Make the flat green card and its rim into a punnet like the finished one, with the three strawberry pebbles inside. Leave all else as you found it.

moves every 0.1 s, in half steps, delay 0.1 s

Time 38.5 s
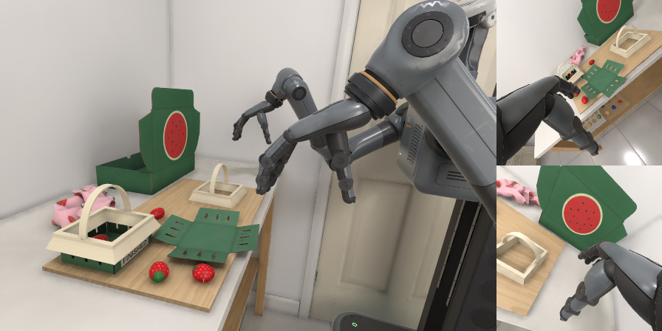C515 R506535472499600500405499532096t517487622i529606624m506607625r482607621e588551490 L525532341501600500595499468096t517513622i529394623m506393625r482393621e607548317

hold
R500494500 L500494500
R500480500e500480500 L500480500e500480500
R500464500e500464500 L500464500e501464502
R501456502e500456500 L503456501e503456501
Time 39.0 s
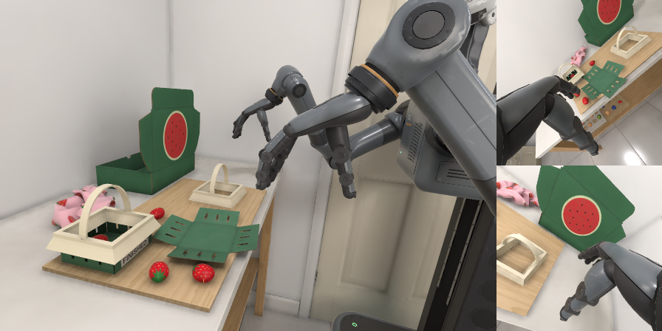C515 R506534472499600500405499532096t517487622i529606624m506607625r482607621e588549490 L525530341501600500595499468096t517513622i529394623m506393625r482393621e607546317

R501462502e503462501 L503462501e503460501
R500474500e503474501 L500474500e503472501
hold
R500500500
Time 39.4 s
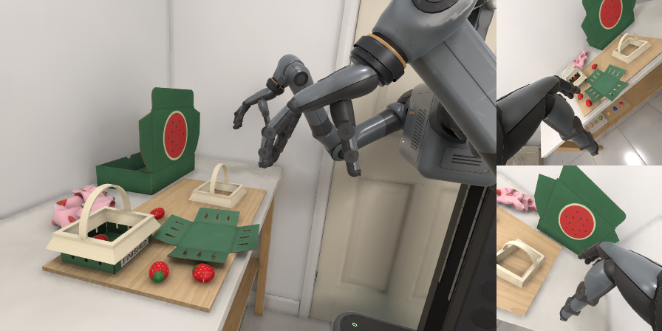C515 R506525472499600500405499532096t517487622i529606624m506607625r482607621e588541490 L525522341500600500595500468096t517513622i529394623m506393625r482393621e607538317

hold
hold
hold
B507500500
B521500500
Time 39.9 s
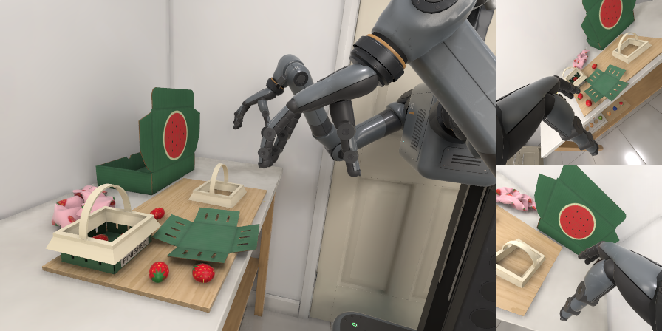C515 R506525472499600500405499532096t517487622i529606624m506607625r482607621e588541490 L525522341501600500595499468096t517513622i529394623m506393625r482393621e607538317

B537500500
B547500500
L489504505 B549500500
B543500500
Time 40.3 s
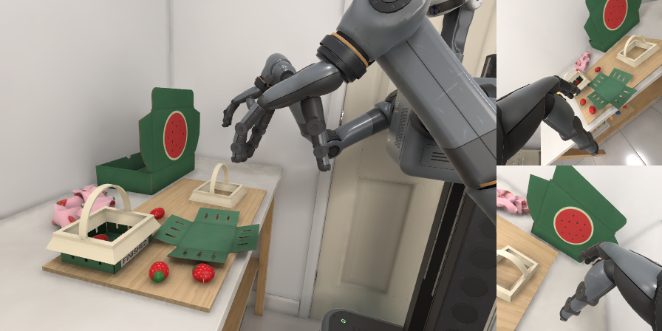C515 R493525476499600500405499532096t517487622i529606624m506607625r482607621e575541494 L512522346500600500595500468096t517513622i529394623m506393625r482393621e594538322

B531500500
B515500500
hold
hold
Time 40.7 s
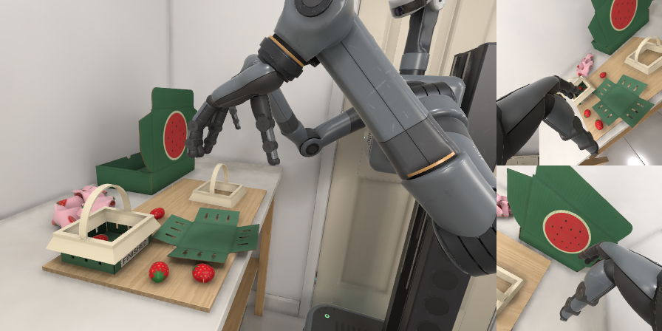C515 R479526481500600500405500532096t517487622i529606623m506607625r482607621e562541499 L498523351501600500595499468096t517513622i529394623m506393625r482393621e581538326

hold
hold
hold
hold
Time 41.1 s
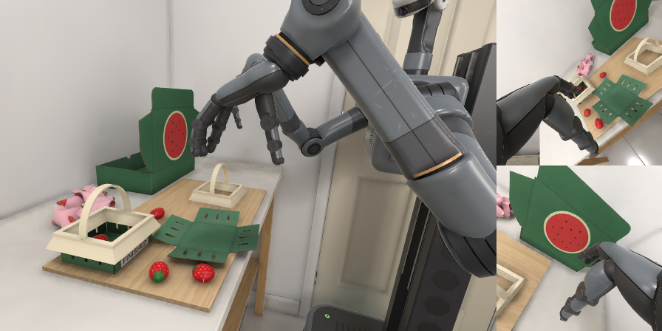C515 R480525481499600500405499532096t517487622i529606623m506607625r482607621e562541498 L500522350500600500595500468096t517513622i529394623m506393625r482393621e581538326

hold
hold
Rt514509503i501506498m500502500
Rt545535499i502515493m500514497r499506498
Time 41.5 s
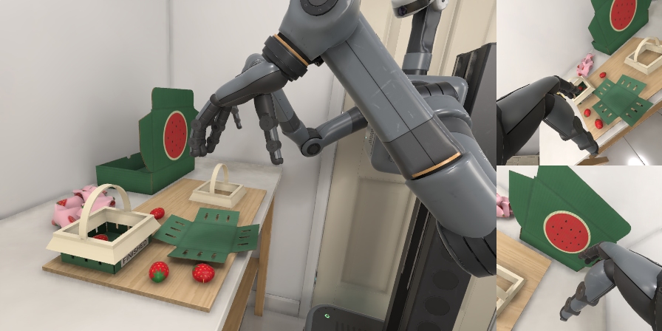C515 R480525481499600500405499532096t517487622i529606623m506607625r482607621e562541498 L499522350501600500595499468096t517513622i529394623m506393625r482393621e581538326

Rt559565482i503529481m500527492r498516493
Rt542586462i503529478m500536483r497530483
Rt503582454i503524478m500530481
Rt482554468i501512488m500514489
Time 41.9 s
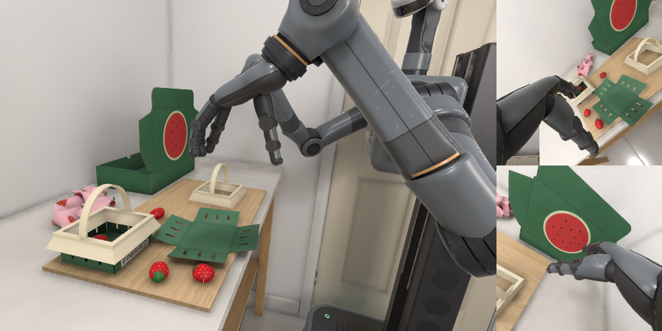C515 R480525481499600500405499532069t580547607i532630609m506634617r480624614e562541498 L499522350501600500595499468096t517513622i529394623m506393625r482393621e581538326

Rt482524487m500507493r499507494
Rt489506500i500499500m500496504r500503497
Rt492495509i499493507m500461520r502481512
Rt488487515i498485513m500408508r507426515
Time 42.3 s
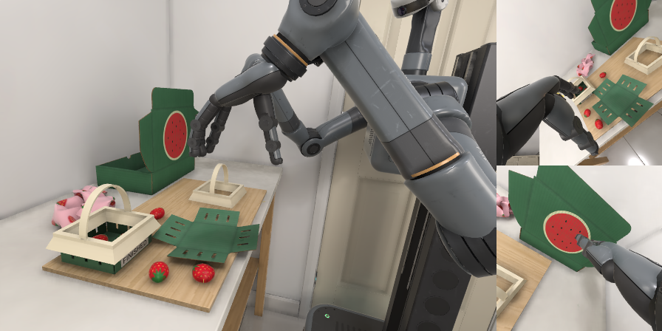C515 R480525481499600500405499532029t563600576i533640600m506650605r479641602e562541498 L499522350501600500595499468096t517513622i529394623m506393625r482393621e581538326

Rt480481515i497476516m500399462r508401478
Rt480485510i498481511m500434443r506424445
Rt485492503i499489505
Rt492494502i500496501
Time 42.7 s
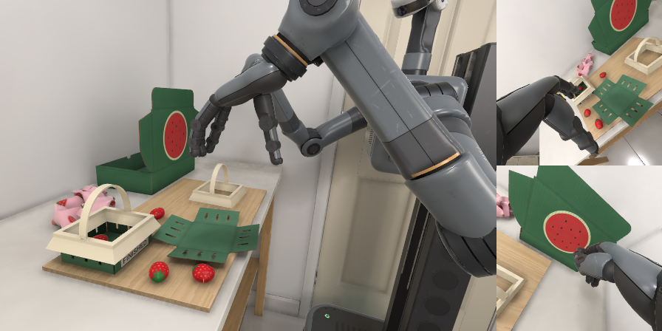C515 R480525481499600500405499532000t543583593i530613620m506541583r487540588e562541498 L499522350501600500595499468096t517513622i529394623m506393625r482393621e581538326

Ri500496500m500500494r500500493
Ri500503498m500501496r500501495
Rm500501497 Lt514492503i501494498m500497500
Lt545465499i502485493m500486497r499494498
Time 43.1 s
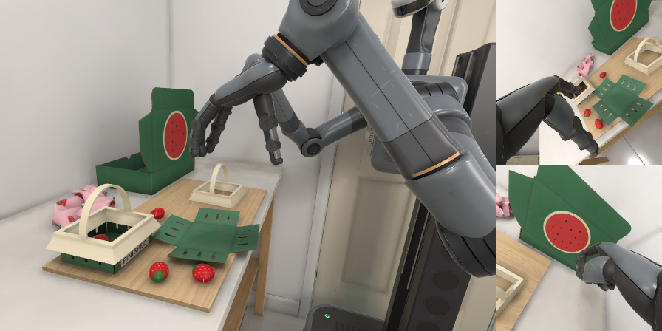C515 R480525481499600500405499532000t536577595i529606623m506539566r487536562e562541498 L499522350501600500595499468096t517513622i529394623m506393625r482393621e581538326

Rt500500499i500501499 Lt559435482i503471481m500473492r498484493
Lt542414462i503471478m500464483r497470483
Lt503417454i503476478m500470481
Lt482446468i501488488m500487490
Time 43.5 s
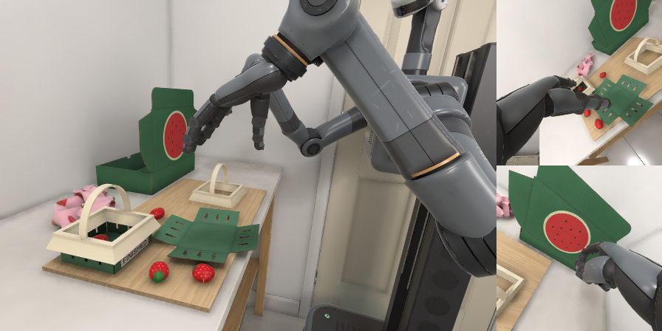C515 R480525481499600500405499532000t535577594i529610621m506540565r487537559e562541498 L499522350501600500595499468069t580453607i532370609m506365617r480376614e581538326

Lt482476487m500493493r499494494
Lt490495500i500501500m500504503r500497497
Lt493506509i499507507m500540520r502520513
Lt487513515i498515513m500592508r507573515
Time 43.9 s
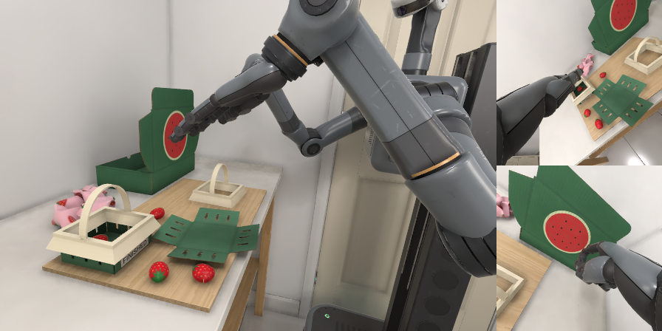C515 R480525481499600500405499532000t535577594i530610621m506540565r487537559e562541498 L499522350501600500595499468029t564401576i533360600m506350605r479360602e581538326

Lt478517515i497524516m500600463r508599478
Lt477513509i498515509m500565444r506575444
Lt483510503i499511505
Lt491509499i499508503r500503476
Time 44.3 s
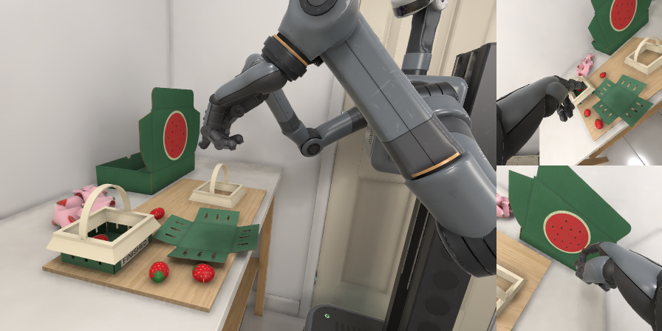C515 R480525481499600500405499532000t535577594i530610621m506540565r487537559e562541498 L499522350501600500595499468000t545413596i530384619m506459584r487460588e581538326

Lt497509497i500504501m500500493r500500493
R502502496500498500500 L500502500500502500500t498509493m500499495r500499495
R510508472500486496500e501500509 L493510504505510497500m500499496e504492495
R524516442498470489500e500498519 L485520510513522494500t499503498e506484491
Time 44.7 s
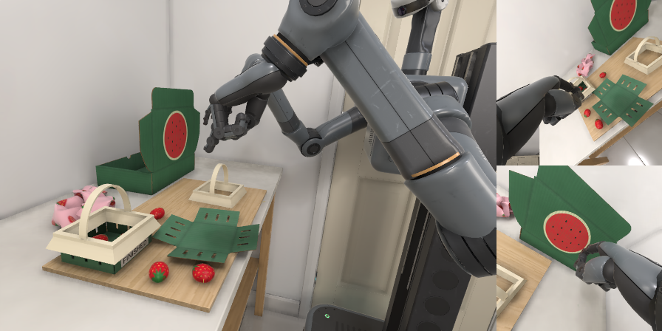C515 R480526481499600500405499532000t535577594i530610621m506540565r487537559e562541498 L499522350501600500595499467000t537421596i529393623m506460566r487463561e581538326

R539524417497460485500e500496529 L477532508517526494500t499501500e500494496
R551528402498454482500e497490535 L473540506519526497500
R560530397498454482500e493480538 L467546505518526498500t499499500i500496498
R564528397500460481500e487470535 L466552506514528500500
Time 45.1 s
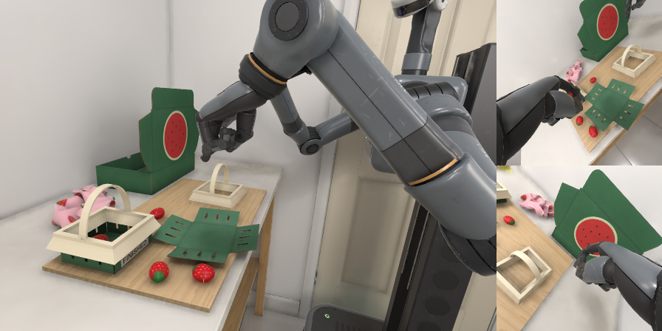C515 R488530464509600501400509504000t535577594i530610620m506540565r487537559e562540504 L495529352506599511587500451000t536423595i529393623m506459565r487462559e581537325

R568528399505470482500e479458523 L466558506511528502500
R571528399510480486500e472444511 L467560505508528502500
R573528403517496494500e468434499 L469560503504528502500
R575532411522508500500e464422485 L470560505499528503500
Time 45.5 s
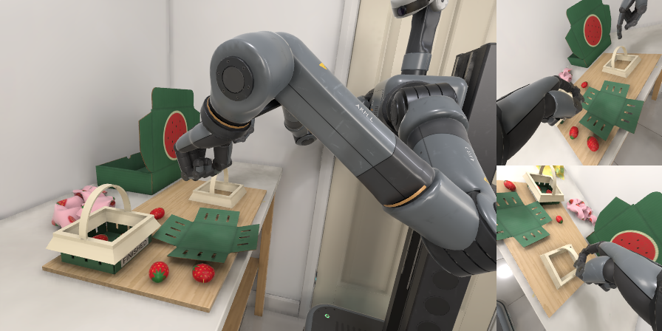C515 R503537442520598509404521482000t535577594i530610620m506540565r487537559e558531509 L487541354509598518575505434000t535423594i529393623m506459565r487462559e576539328

R576540415518504510500e469422482 L473560506496530505500
R573550417510494515500e475424480 L476558506493532507500
R566556414495482515500e481428481 L478554510489530509500
R557560411484472513500e488448482 L480548510489530509500
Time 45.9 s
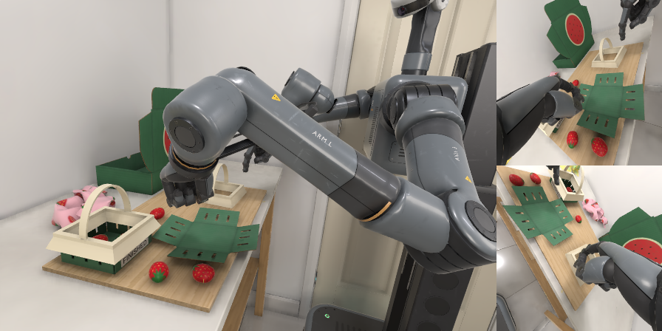C515 R517544425516596521403519486000t535577594i530610620m506540565r487537559e551514505 L482553355510598515560506420000t535423594i529393623m506459565r487462559e570540330

R547556410478466510500e496488479 L483540511490530511500
R540550415474466507500e502520484 L485534510489526512500
R531538430474470505500e505534490 L489528509489522509500
R522524445479476504500e505530497 L492520510491520508500
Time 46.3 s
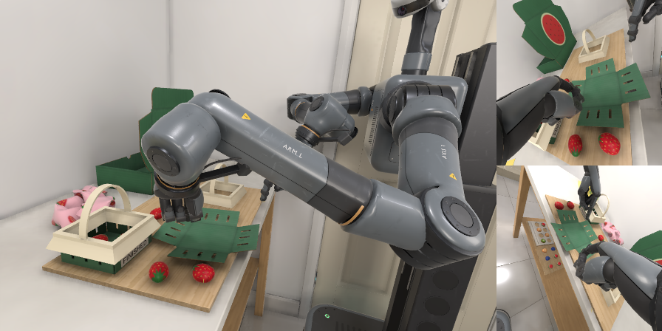C515 R529559404503599511408507463000t535577594i530610620m506540565r487537559e549509500 L477564357504600505538503407000t535423594i529393623m506459565r487462559e566540331

R513512468485486503500 L496512505494512506500
R506504487 L498504501498506504500
R501500494497498499500
R499500498498498501500 L501500502
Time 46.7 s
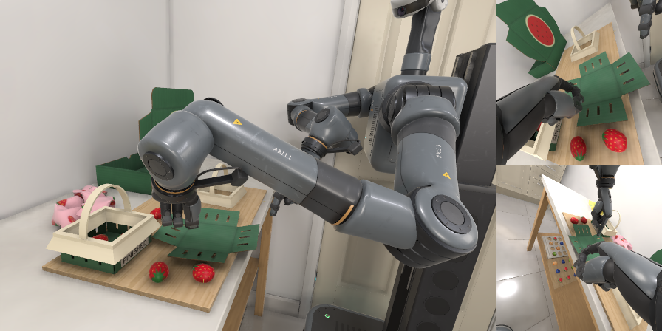C515 R532562396500600501412501452000t535577594i530610620m506540565r487537559e550513499 L476567358500600500528500404000t535423594i529393623m506459565r487462559e565540332

hold
hold
R500498500 L506524501
L510548501
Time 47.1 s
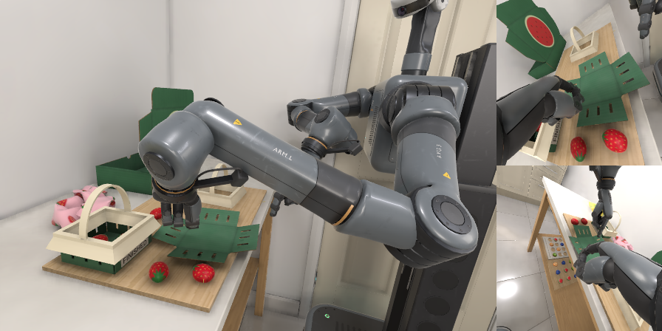C515 R532562396500600500413500451000t535577594i530610620m506540565r487537559e550513500 L476567358500600500528500404000t535423594i529393623m506459565r487462559e565540332

L507548500499498498500
L502534499
L501520502500500500500i500497498
Li500498498
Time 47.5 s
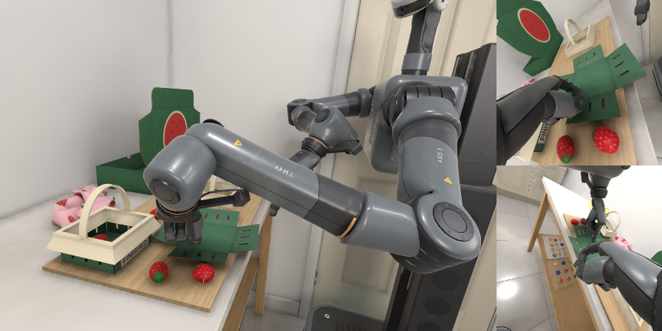C515 R532562396500600500413500451000t535577594i530610620m506540565r487537559e550513500 L477575358500600500529500404000t535423594i529392623m506459565r487462559e567543333

L503512505i500497498
R497502499 L507512510i500497497
R498506501 L515512523
R500512500 L520510535i500499497
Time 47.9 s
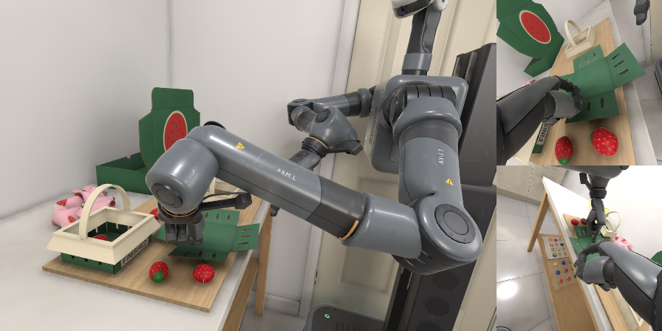C515 R532562396500600500413500451000t535577594i530610620m506540565r487537559e550513500 L478576359499600502529502404000t535423594i529391622m506459565r487462559e568543333

R500514500 L523508540i500500498
R500512500 L524506537i500501498
R500510500 L517506527i500502500
R500508500 L510506515
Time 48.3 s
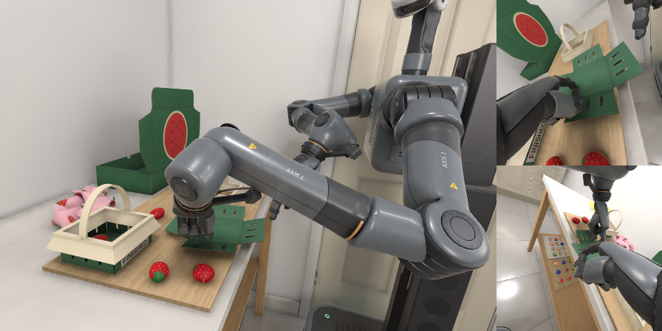C515 R532565396500600500413500451000t535577594i530610620m506540565r487537559e550515500 L482576365500600501529501404000t535423594i530387618m506459565r487462559e572545333

R500506500 L505506508i500502502
Li500503502
R500500500499500498500 Li500503502
Li500504502
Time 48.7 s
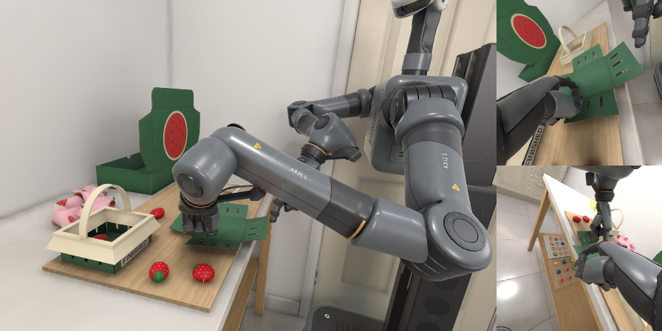C515 R532566396500600500413500451000t535577594i530610620m506540565r487537559e551515499 L483576368500600501529501404000t535423594i530388618m506459565r487462559e572546334

R498502501 Li500504503
R502514506 Li499505503
R508530512
R505534511 Li500504502
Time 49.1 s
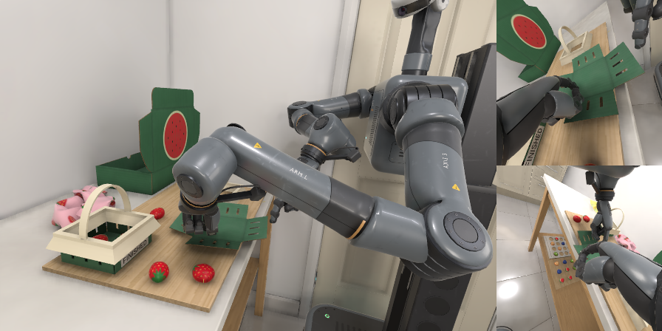C515 R532567396500600500413500451000t535577594i530610620m506540565r487537559e551516500 L483576368500600502529502404000t535423594i530387619m506459565r487462559e572546334

R496530505 Li500505502
R485518503500498500500
R478502502 Li499506502
R471478502e495480503 Li499506503
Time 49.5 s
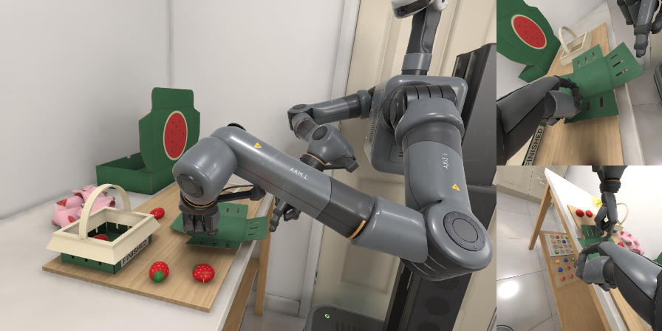C515 R532573397500600500413500450000t535577594i530610620m506540565r487537559e552518501 L483576369500600502528502404000t535423594i530388619m506459565r487462559e572546334

R468458502
R456458505 Li499507503
R444470505i500502499
R439484506 Li499506502
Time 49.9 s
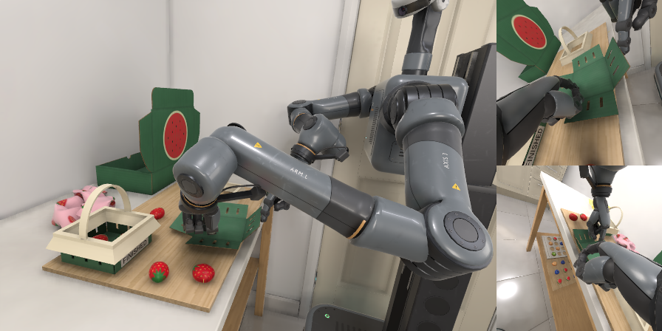C515 R526567398500600500413500450000t535577594i529609621m506540565r487537559e551514502 L483576369499600502529502404000t535423594i530388620m506459565r487462559e572546334

R439496506i500502500 Li499506502
R444514505 Li499507502
R452530503
R463540502i500502499e502510492
